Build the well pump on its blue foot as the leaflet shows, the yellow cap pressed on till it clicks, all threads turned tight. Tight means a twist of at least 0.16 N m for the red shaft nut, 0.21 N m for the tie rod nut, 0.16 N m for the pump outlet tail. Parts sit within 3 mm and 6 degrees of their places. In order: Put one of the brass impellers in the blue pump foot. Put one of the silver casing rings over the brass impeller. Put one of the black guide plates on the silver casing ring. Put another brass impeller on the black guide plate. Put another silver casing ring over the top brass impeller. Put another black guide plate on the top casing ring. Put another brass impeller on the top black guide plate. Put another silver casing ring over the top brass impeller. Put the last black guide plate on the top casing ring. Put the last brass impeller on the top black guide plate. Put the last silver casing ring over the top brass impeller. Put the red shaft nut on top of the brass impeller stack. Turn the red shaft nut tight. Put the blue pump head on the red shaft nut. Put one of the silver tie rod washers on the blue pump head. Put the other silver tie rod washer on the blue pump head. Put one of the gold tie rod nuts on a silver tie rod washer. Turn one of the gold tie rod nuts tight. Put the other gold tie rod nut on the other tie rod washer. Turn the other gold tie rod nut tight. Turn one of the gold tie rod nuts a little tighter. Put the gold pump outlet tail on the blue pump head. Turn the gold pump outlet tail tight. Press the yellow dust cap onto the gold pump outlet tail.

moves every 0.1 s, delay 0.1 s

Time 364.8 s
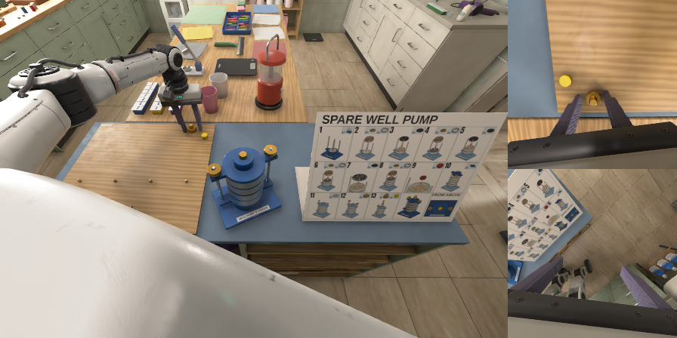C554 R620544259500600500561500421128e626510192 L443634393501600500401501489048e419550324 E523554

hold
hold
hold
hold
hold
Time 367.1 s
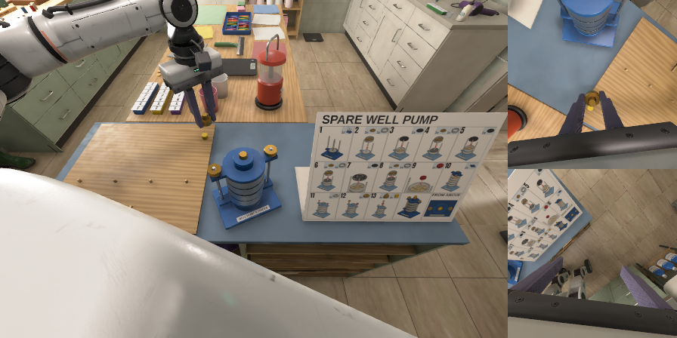C554 R620544259500600500561500421128e626510192 L469594358500600501426500433031e405535320 E523554

L526473467499482499500
L526475465499482499500
L528479464499482500500
L529483463499482500500
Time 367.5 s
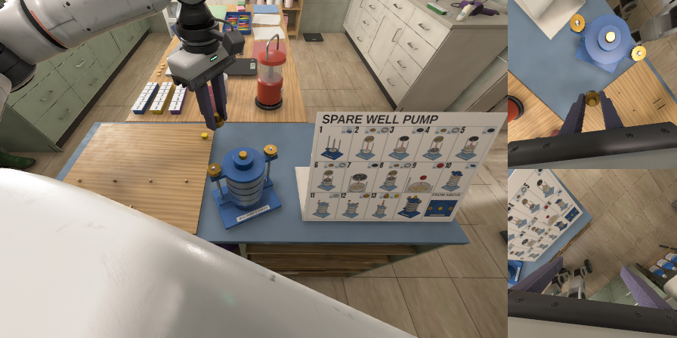C554 R620544259500600500561500421128e626510192 L480582343500600501446501416031e409532322 E523554

L530487463499482500500e520488508
L529490463499482500500
L527494464499483500500
L524498468499485499500
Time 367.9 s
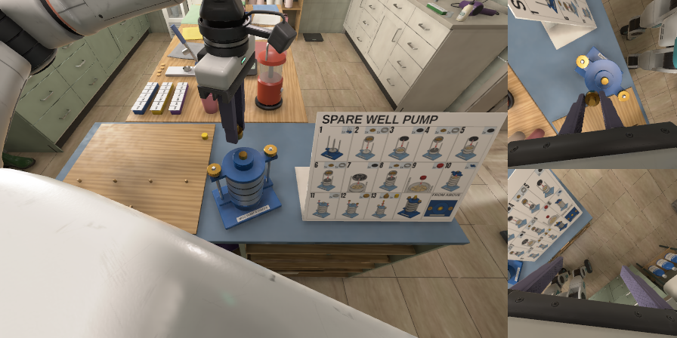C554 R620544259500600500561500421128e626510192 L493577327500600500471500404031e418527325 E523554

L518499478500489499500
L511500486500493500500
hold
L501500499
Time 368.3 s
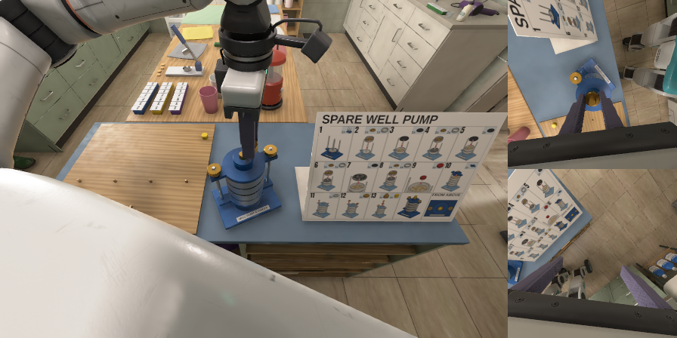C554 R620544259500600500561500421128e626510192 L499577318500600500485500401031e426525327 E523554

hold
L500500500
L499500500
L494501502
L489504503
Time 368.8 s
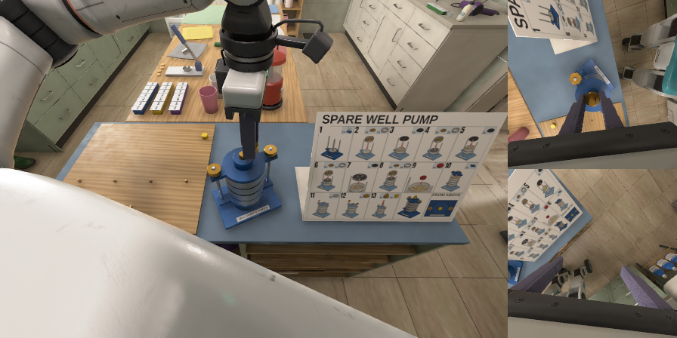C554 R620544259500600500561500421128e626510192 L499577318500600500485500401031e427526327 E523554

L489507502
L493509501
hold
L500502500500499500500
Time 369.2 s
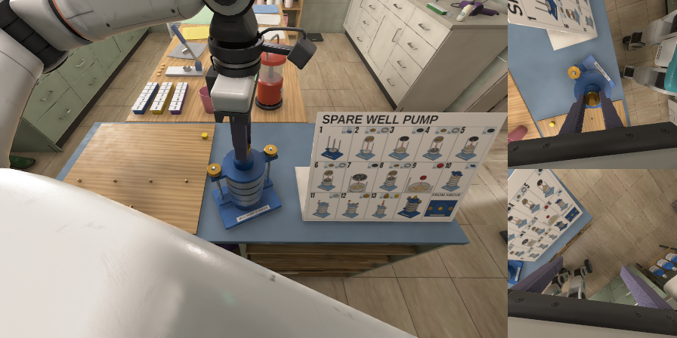C554 R620544259500600500561500421128e626510192 L495580319500600500485500401031e422527327 E523554

hold
hold
hold
L500501500
L500502501
